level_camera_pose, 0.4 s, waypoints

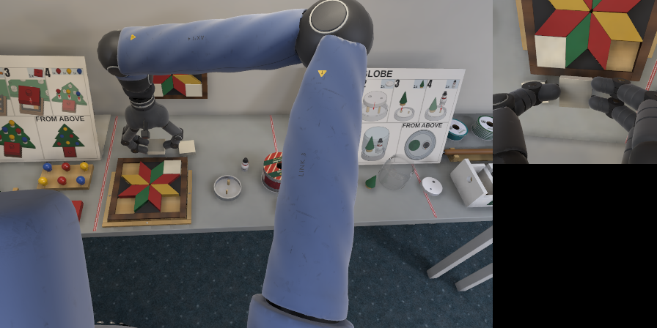R -205 799 636, 5 100 1, -100 5 -7, 41, tips 0 -31 159, 15 32 160, -15 32 160. Base. Camera 859, 6 80 59, 100 -7 0
R449700409505600501400505493041t500500500i500500500m500500500 B500500500

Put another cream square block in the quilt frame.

R437697376505600500400505493026t500506498i500496499m500496499
